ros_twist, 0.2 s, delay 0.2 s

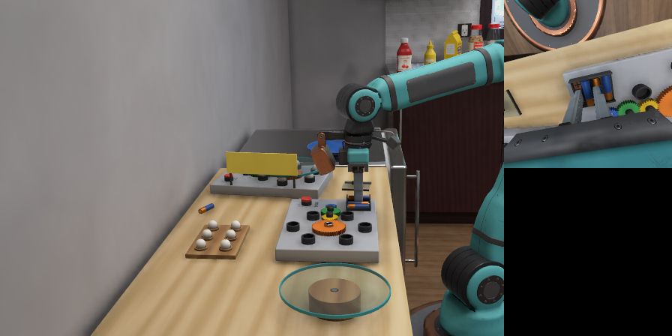R 343 165 916, 0 0 -100, -14 99 0, 20. Camera 142 1534 1392, 31 -91 -28, -95 -31 -6

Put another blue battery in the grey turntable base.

twist: {linear: {x: -0.003, y: 0.004, z: 0.024}, angular: {x: 0.00, y: 0.00, z: 0.00}}
gripper: {position: 0.020}
